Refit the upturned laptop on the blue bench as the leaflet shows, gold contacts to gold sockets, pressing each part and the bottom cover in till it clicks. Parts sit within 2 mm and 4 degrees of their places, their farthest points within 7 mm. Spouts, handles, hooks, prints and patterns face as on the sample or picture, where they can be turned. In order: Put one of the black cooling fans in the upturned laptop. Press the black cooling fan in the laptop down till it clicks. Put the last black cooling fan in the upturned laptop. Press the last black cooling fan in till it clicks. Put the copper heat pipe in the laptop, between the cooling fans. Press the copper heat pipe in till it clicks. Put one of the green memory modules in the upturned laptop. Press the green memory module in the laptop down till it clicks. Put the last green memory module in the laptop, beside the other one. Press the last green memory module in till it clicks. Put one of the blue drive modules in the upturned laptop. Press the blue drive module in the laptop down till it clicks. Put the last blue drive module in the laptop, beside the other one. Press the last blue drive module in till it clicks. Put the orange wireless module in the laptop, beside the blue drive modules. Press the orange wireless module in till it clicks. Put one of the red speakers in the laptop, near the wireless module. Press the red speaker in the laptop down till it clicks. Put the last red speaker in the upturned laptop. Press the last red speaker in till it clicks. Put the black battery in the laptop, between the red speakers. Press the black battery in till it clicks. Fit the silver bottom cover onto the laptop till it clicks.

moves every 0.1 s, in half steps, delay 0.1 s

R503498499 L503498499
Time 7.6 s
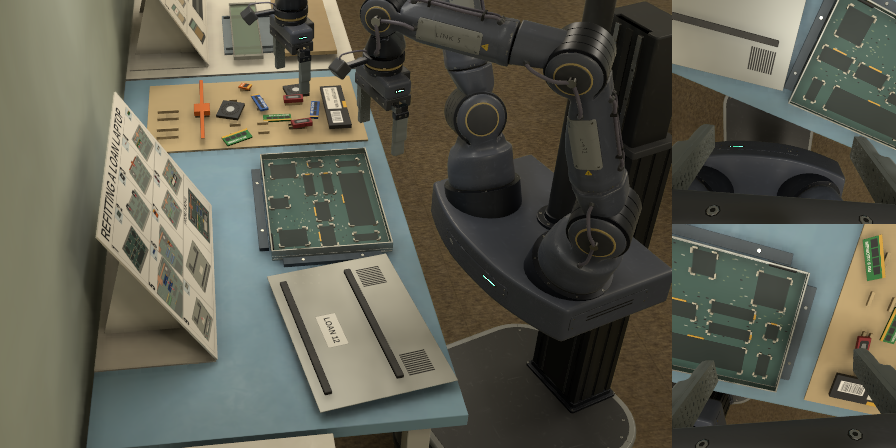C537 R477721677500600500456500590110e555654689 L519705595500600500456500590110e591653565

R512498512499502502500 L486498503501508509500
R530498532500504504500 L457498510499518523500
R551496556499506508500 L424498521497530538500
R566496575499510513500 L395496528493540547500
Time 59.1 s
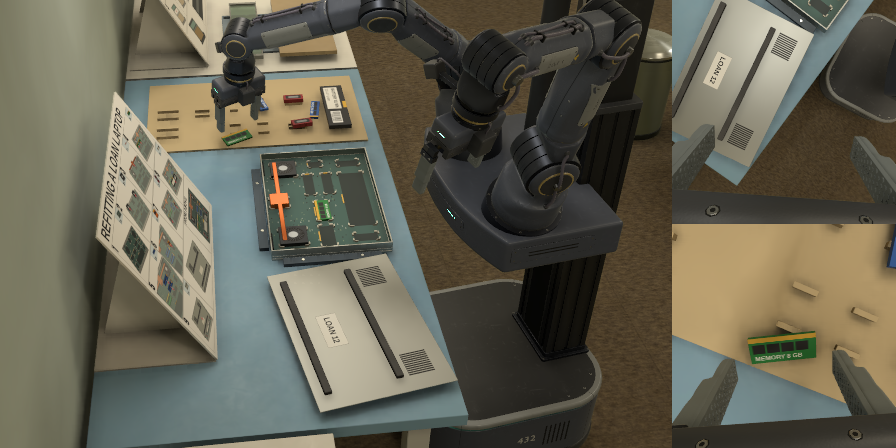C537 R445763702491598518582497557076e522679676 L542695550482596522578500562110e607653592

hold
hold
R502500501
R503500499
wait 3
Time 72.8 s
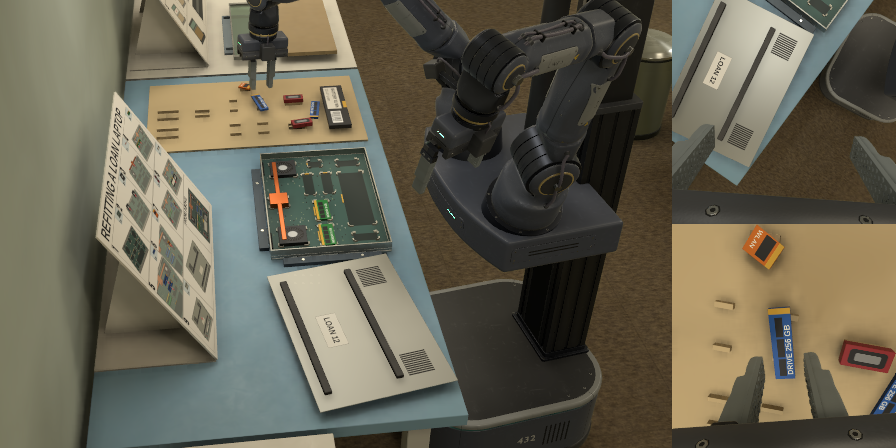C537 R456762743493600497593508537031e519669705 L542695550482596522578500562110e607653592

R496534500504500491500
R497534501504500491500e472532484
R500530500
R503526499
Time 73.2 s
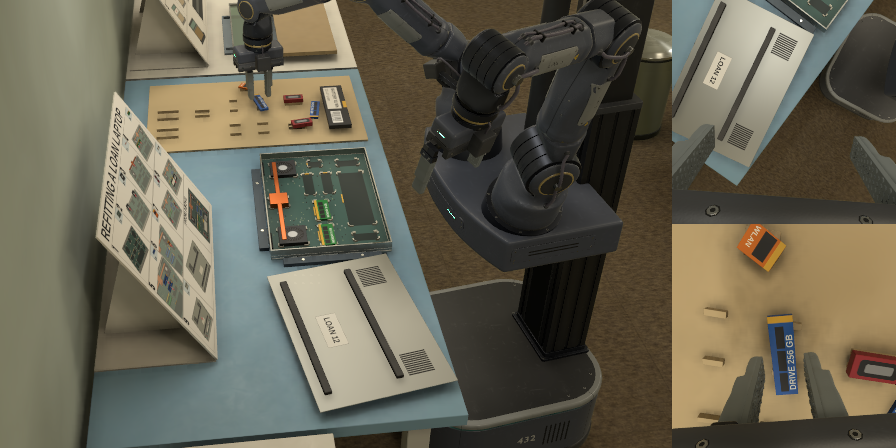C537 R455769743500600500593501537031e513674703 L542695550482596522578500562110e607653592

R502516501
R502508501
hold
hold
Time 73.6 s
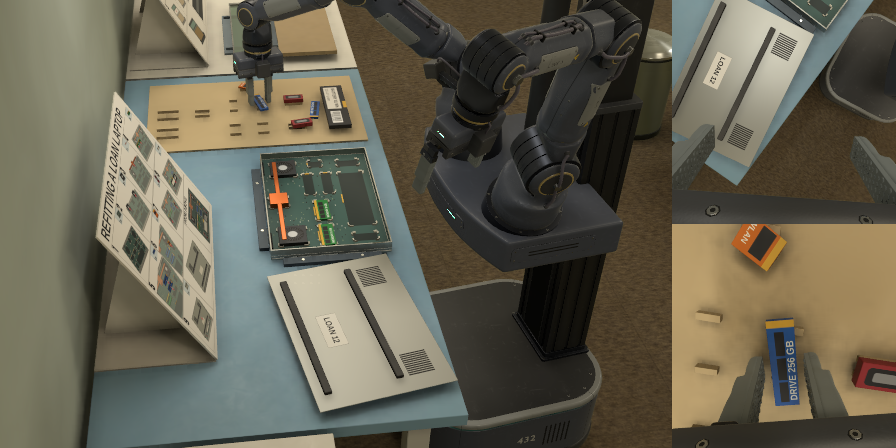C537 R455772742500600499593501537031e511676702 L542695550482596522578500562110e607653592

R502498501500500500469
hold
hold
R501500503
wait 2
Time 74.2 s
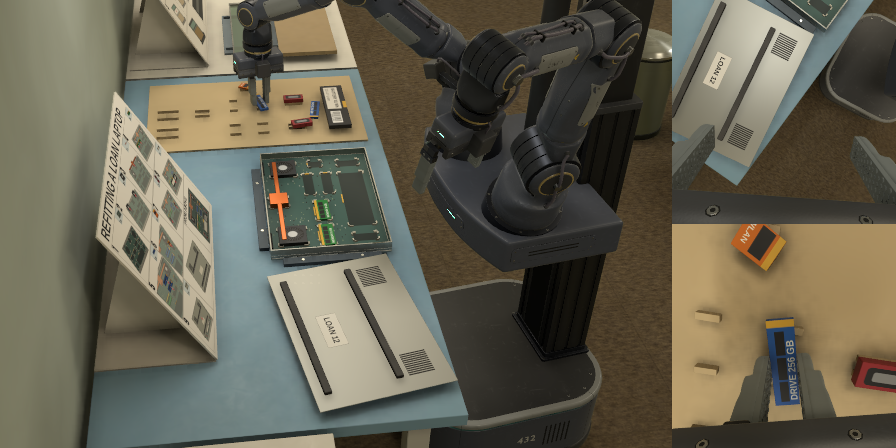C537 R455772742500600499593501537020e511676702 L542695550482596522578500562110e607653592

hold
hold
R506480492
R513464475
R528464442500502500500
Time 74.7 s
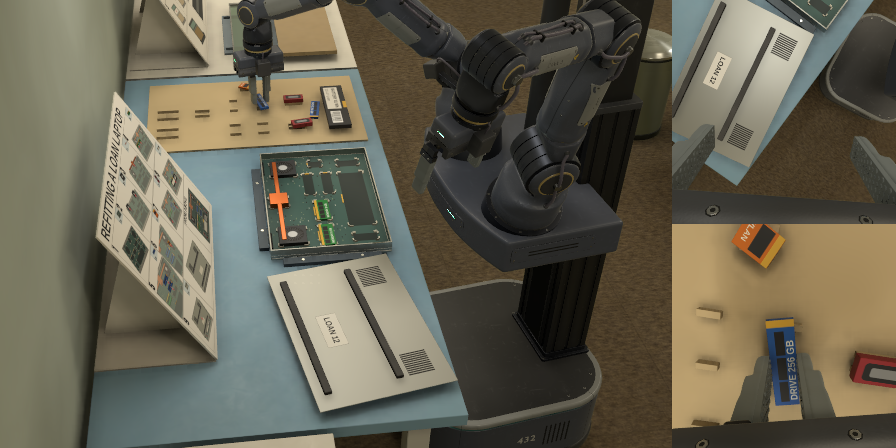C537 R455770741499600500593501537020e512676702 L542695550482596522578500562110e607653592

R543480412500506500500
R553490392500508500500e561474430
R554496390500508500500
R555500389501510498500
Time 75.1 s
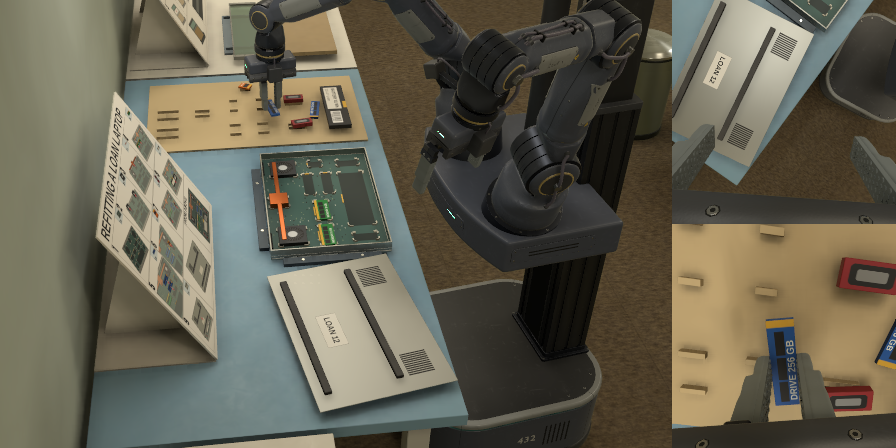C537 R464766723499600500594501533020e523669692 L542695550482596522578500562110e607653592

R554500390501512498500
R556500387500512500500
R553498392498510499500e568498441
R554498390498510499500e570504440
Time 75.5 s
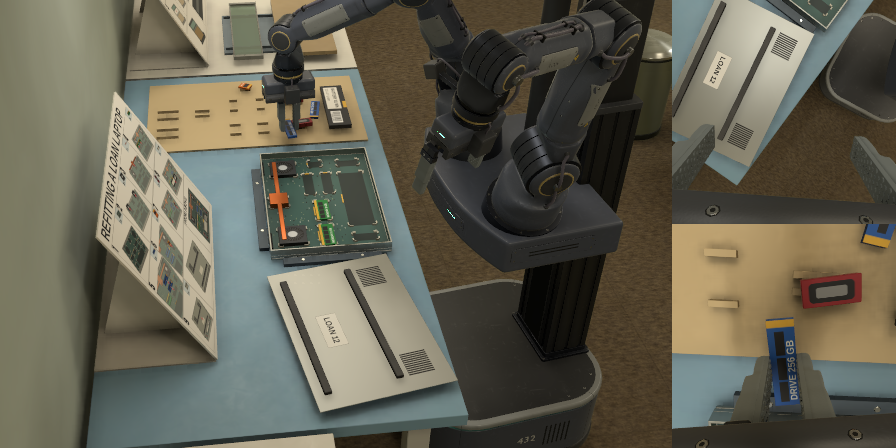C537 R477766696499600500597501524020e541666676 L542695550482596522578500562110e607653592

R554500390500510500500e571508445
R555500389500512500500e573512450
R554500390498512499500e569516453
R550500400498510499500
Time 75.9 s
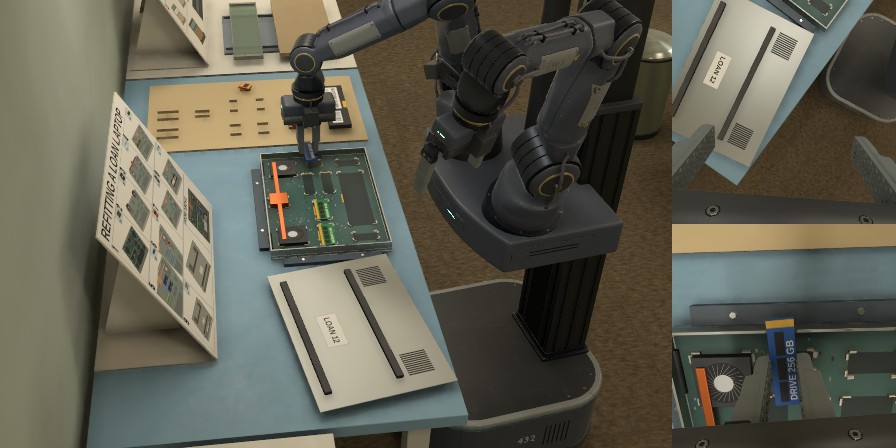C537 R488766673499600501599500516020e556669665 L542695550482596522578500562110e607653592

R545504408498508499500
R534510434
R522512457500502500500
R510508482
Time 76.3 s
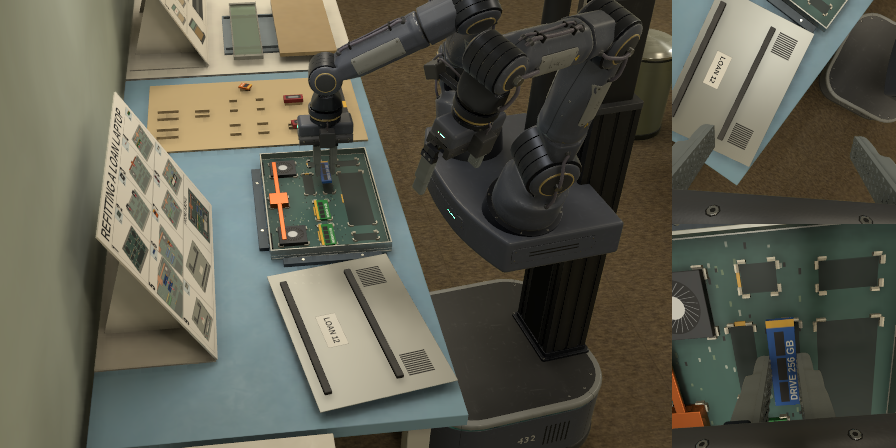C537 R495767659500600500599500512020e564672660 L542695550482596522578500562110e607653592

hold
hold
R501498503
hold
hold
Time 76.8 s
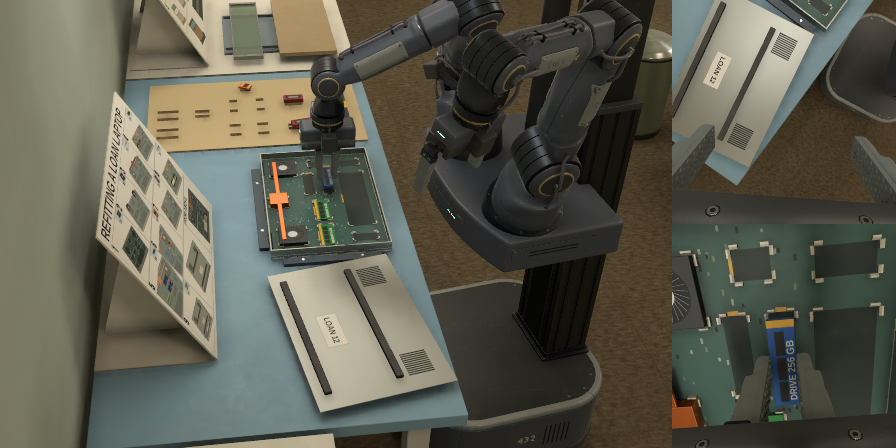C537 R496768657500600500599500512020e565672659 L542695550482596522578500562110e607653592

hold
R500498504
hold
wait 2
R502506501498500499500
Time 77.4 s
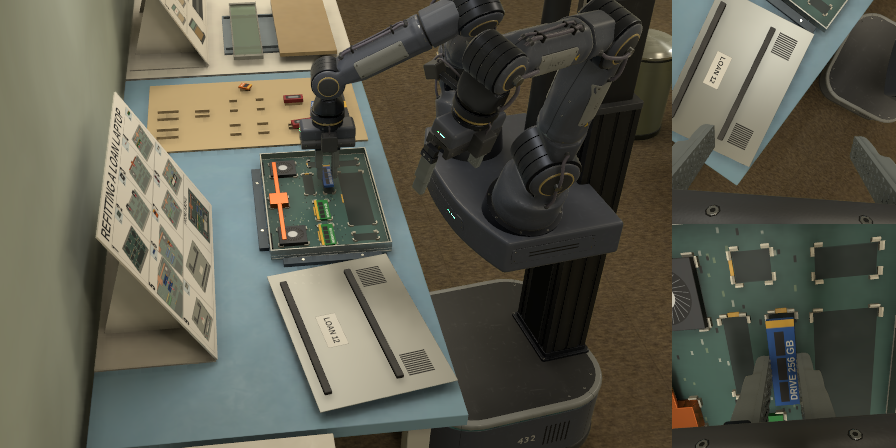C537 R496768657500600501599500512020e565672659 L542695550482596522578500562110e607653592

R504514502
R503518503
R501514503
R501510503
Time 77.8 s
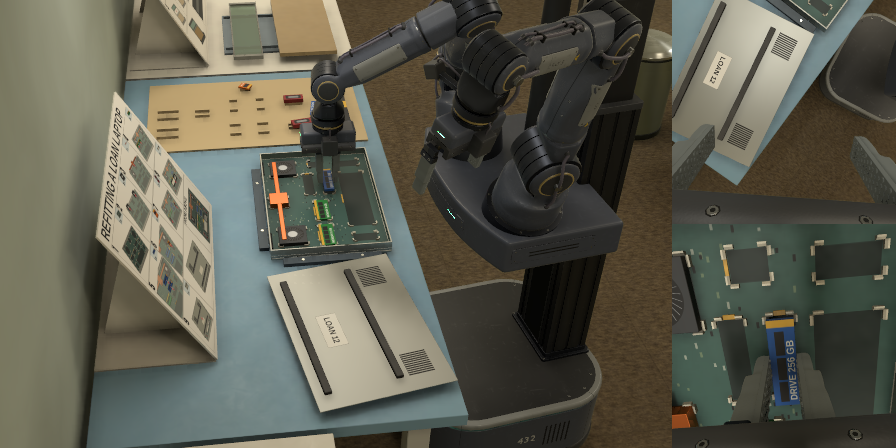C537 R496771657500600500599500512020e564673659 L542695550482596522578500562110e607653592

R501506503497500501510
R501502503497500501507
R501500503500500500500
hold
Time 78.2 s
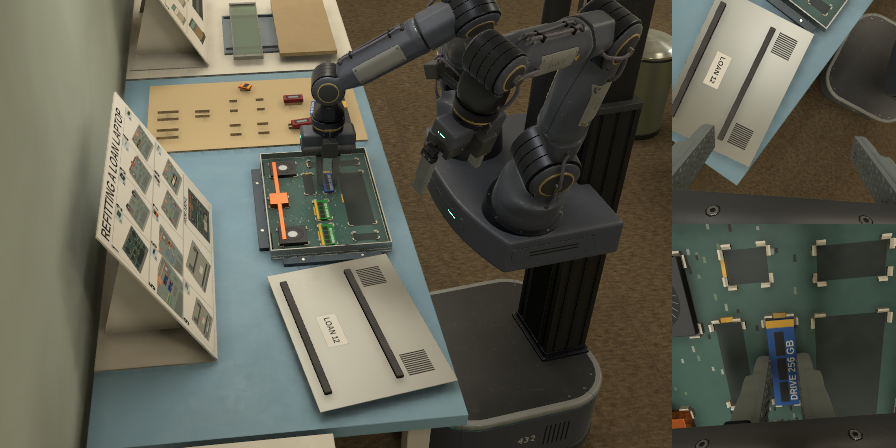C537 R496772657500600499599500512020e563673659 L542695550482596522578500562110e607653592

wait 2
R502496501
R502490501
R501486503
R501484503
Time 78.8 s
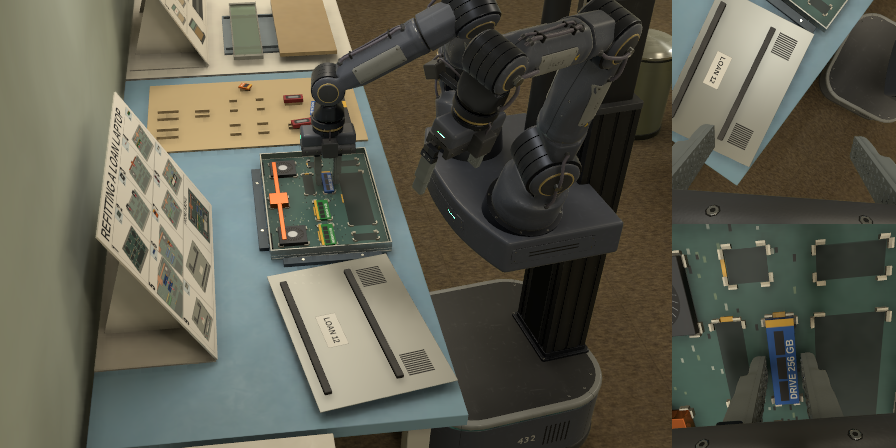C537 R496771657500600499599500512027e564673659 L542695550482596522578500562110e607653592

R501488503500500500473
R501492503
R500498504
R501502503
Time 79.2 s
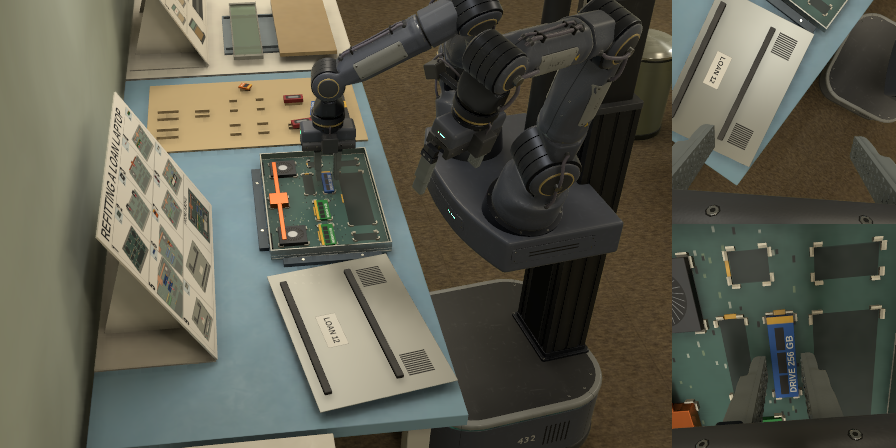C537 R496769657500600500599500512027e564672659 L542695550482596522578500562110e607653592

R501506503
R501508503e499510491
R501508503e499510491
R501508503e498506495
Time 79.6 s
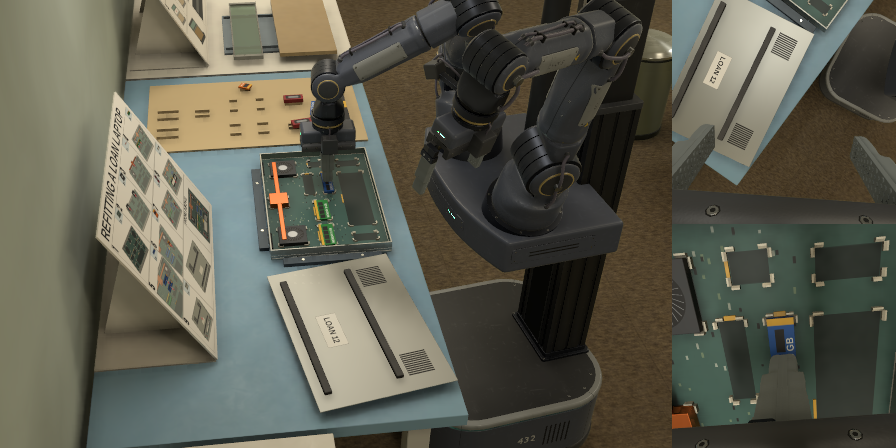C537 R496770658500600500599500512000e564673659 L542695550482596522578500562110e607653592

R501506503
hold
hold
R501510503
R501514503
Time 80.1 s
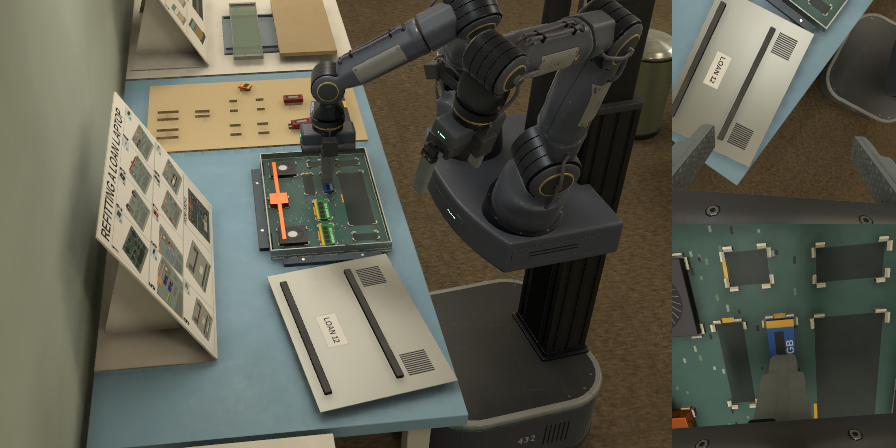C537 R496771657500600499599500512000e564673658 L542695550482596522578500562110e607653592

R501520503
R501524503
R501528503
R501530503
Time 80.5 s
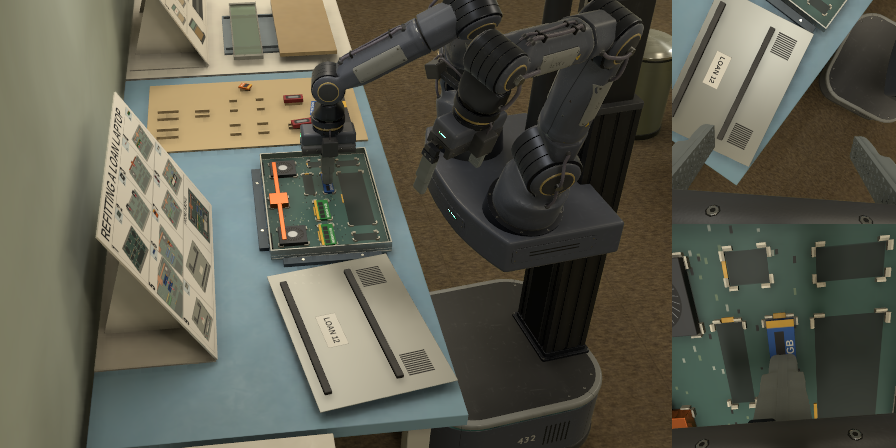C537 R496771657500600499599501512000e563673658 L543695550482596522578500562110e607653592

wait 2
R500504504
R501480513501498498540
R496464550500490500540
R493460590499478502540
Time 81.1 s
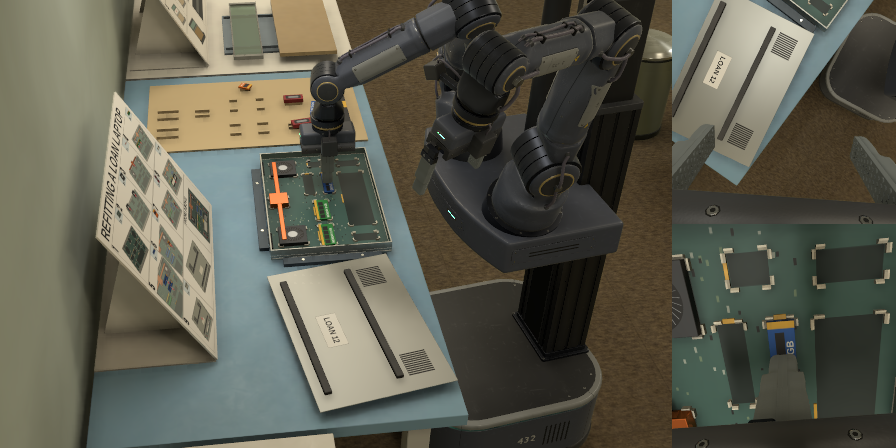C537 R496770658500600500599500513000e564673659 L542696550482596522578500562110e607654592

R490474617499458502540e471450566
R487488625500440500540e458452576
R487496625500430500540e453456587
R489496625500428500540e454460596
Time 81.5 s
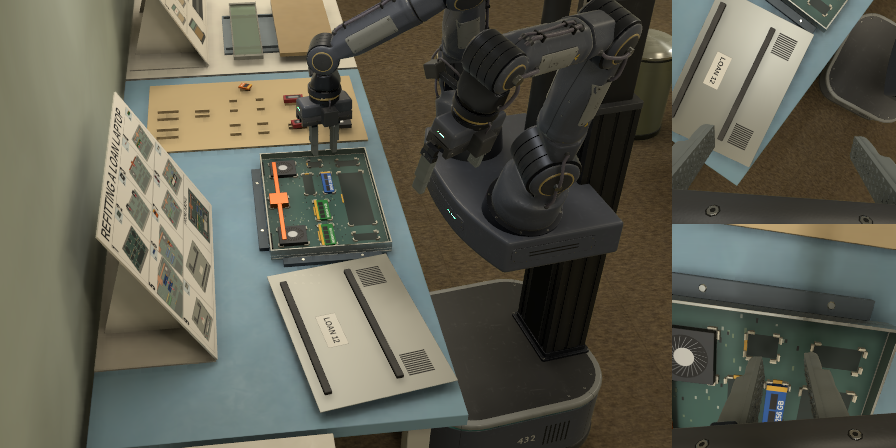C537 R494765680500600499592500540039e558663672 L542695550482596522578500562110e607653592

R489496625502426501533
R489496625502426501500
R488496627502426501500
R487496625500428500500
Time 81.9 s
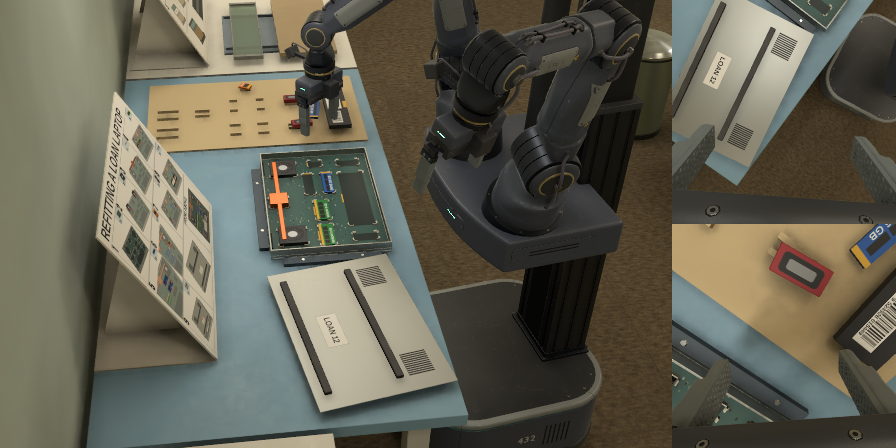C537 R491764706500600499559501581087e549655694 L542695550482596522578500562110e607653592

R489496616500432500500
R490496608502438501500
R492496581502456501500e489502547
R496498552502478501500e490502524
